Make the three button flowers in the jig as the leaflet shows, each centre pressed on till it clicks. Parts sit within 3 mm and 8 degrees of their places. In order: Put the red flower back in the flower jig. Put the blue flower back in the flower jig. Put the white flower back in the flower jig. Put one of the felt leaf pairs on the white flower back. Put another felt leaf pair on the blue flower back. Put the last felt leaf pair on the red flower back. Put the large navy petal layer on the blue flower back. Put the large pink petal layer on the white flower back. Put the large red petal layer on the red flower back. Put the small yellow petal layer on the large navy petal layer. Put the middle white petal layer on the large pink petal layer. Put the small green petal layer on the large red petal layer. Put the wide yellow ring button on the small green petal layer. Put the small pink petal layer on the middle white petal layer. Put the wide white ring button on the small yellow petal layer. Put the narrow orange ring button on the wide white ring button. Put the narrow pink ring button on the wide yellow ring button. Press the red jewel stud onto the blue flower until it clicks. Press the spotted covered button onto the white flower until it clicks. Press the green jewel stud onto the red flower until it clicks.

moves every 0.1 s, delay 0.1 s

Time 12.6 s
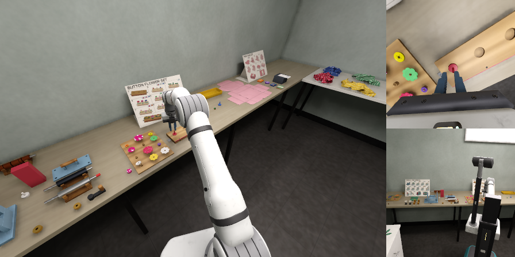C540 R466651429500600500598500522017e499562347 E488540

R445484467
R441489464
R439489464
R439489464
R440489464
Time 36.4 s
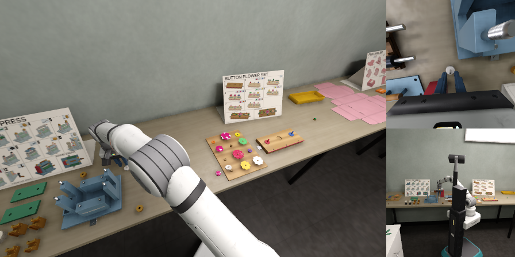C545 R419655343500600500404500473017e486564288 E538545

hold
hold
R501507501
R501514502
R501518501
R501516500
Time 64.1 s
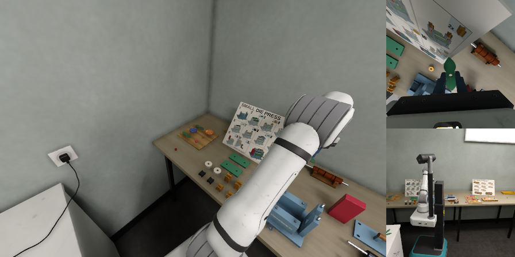C536 R645627367499600500599501487022e572544316 E468536

R558493460500511499500
R558495461500510499500
R556503462500511500500
R552512465500511500500
R535520476499510499500
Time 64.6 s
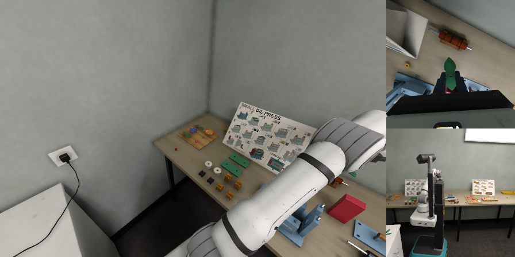C536 R674627347499600500595501468022e590559310 E468536

R518522488499508499500
R504515497
hold
hold
hold
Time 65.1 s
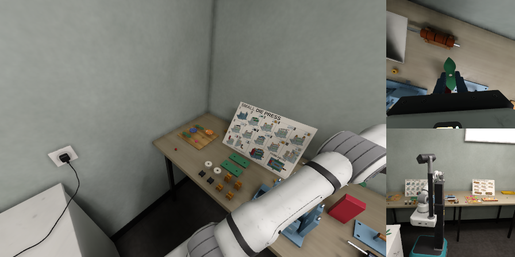C536 R678633344500600500592500461022e593563309 E468536

hold
R500500500
R502500498500501500500
B497501503
B491501504
B484501505
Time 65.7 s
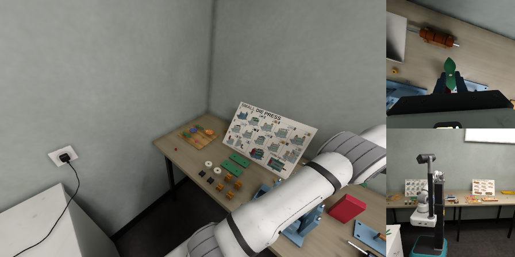C536 R679633343500600500592500461022e594563308 E468536

B478501507
B472501509
B467500511
B461500514
B456500517
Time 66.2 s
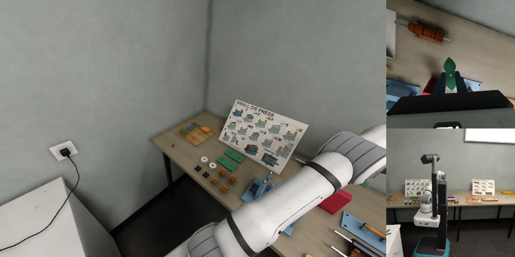C536 R679633343500600500592500461022e595563307 E468536

B452499520
B449498523
B446497524
B443496523
B442496522
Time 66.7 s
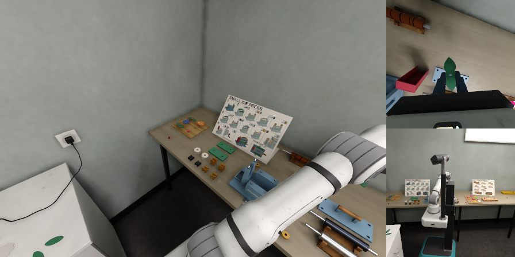C536 R679633343500600500592500461022e595563306 E468536

R500500501 B442495520
B443495518
R500500500 B444495514
B447494510
B450494506
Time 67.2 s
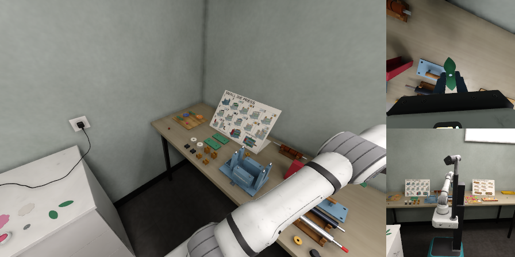C536 R679633343500600500592500461022e595563307 E468536

B454494501
B459494495
B464494492
B469494490
B475494488
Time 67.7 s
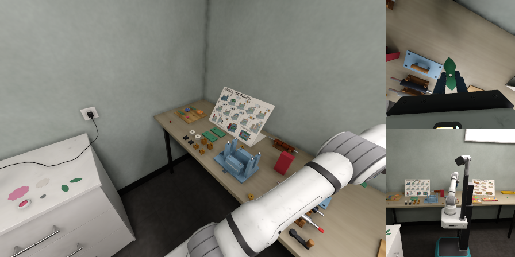C536 R679633343500600500592500461022e594563308 E468536

B482494486
B489494486
hold
B495494482
R500500500 B489495475
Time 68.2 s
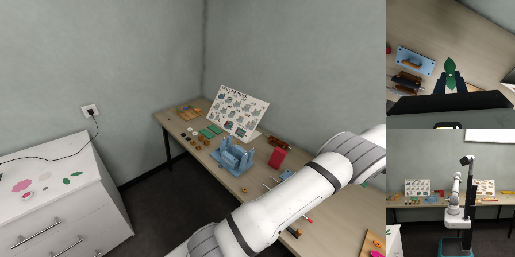C536 R679633343500600500592500461022e594563308 E468536

B479496462
R502500497 B471497445
R501500499 B463498428
R501500498 B457500412
B452502401
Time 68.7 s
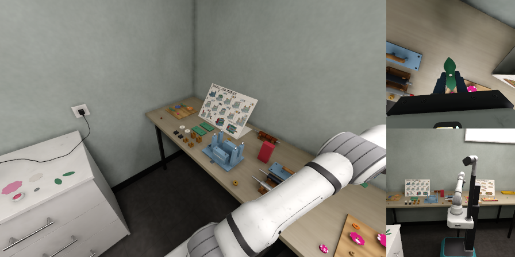C536 R679633343500600499592500461022e596563305 E468536

R501500499 B450504393
B449507391
B450509393
B453511403
B458513418
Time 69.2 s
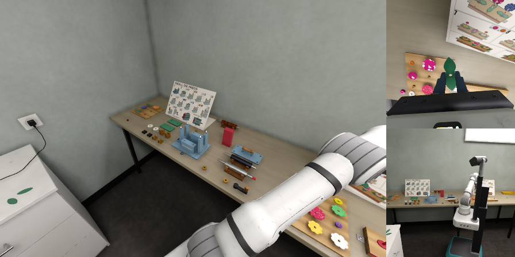C536 R680633343500600500592500461022e597564305 E468536

R498500501 B463516441
B471517460
R498500503 B480519481
B488521500
R497499503
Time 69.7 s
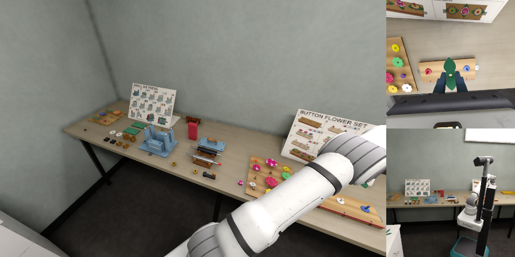C536 R679633343499600500592501461022e594563309 E468536

hold
R499500501
hold
hold
hold
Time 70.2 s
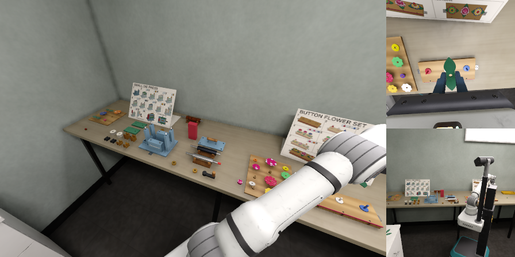C536 R679633343500600500592500461022e593563309 E468536

hold
R494513495 B500500500
R488527490
R482542485
R482548483500501500500
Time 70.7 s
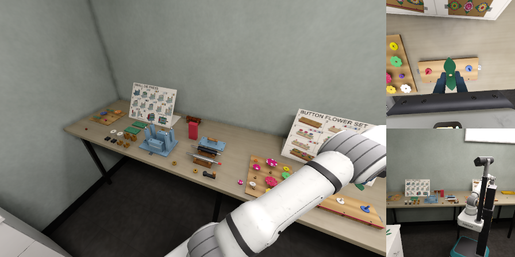C536 R676640341500600500592500461022e592560307 E468536

R485546486
R491534493
R496518497
R499507499
hold
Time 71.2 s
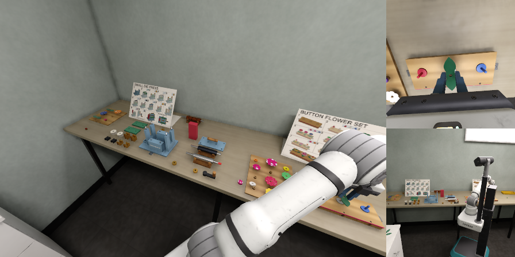C536 R671658336500600500592500460022e592560306 E468536

R500500500
hold
R500501500
R500503499
R501505499
R501505499
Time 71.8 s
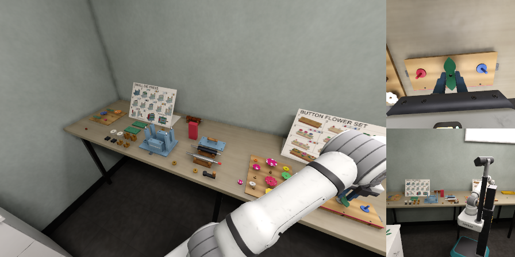C536 R671659336500600500592500460022e593560306 E468536

R500506500
R499506500
R500506500
R500506500
R500506500
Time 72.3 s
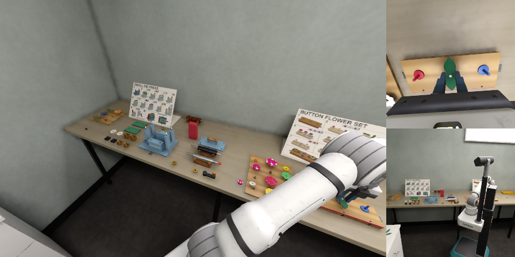C536 R671662336500600500592500460022e594562306 E468536

R500506500
R500505500
hold
R500501500500500499510
R500500500500500499508
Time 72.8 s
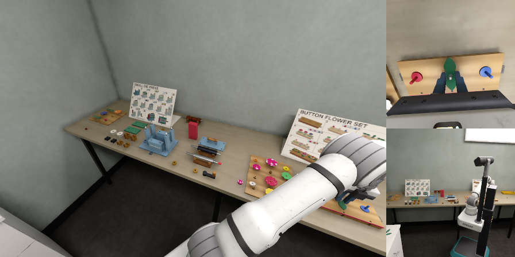C536 R671664336500600500592500460022e594562307 E468536

hold
hold
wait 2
R500487501
R498474502501499500500
R489464510501496500503
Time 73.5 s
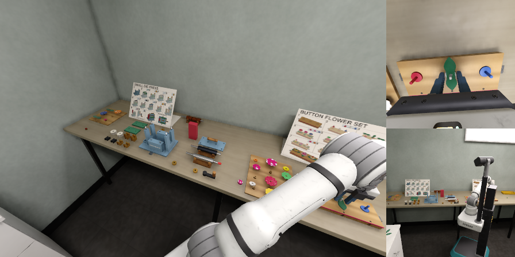C536 R671661336501600500592499460030e592560306 E468536

R477466520500492501500
R464473534499489500500
R455482542500488500500
R450486547500487500500
R449487547500488501500
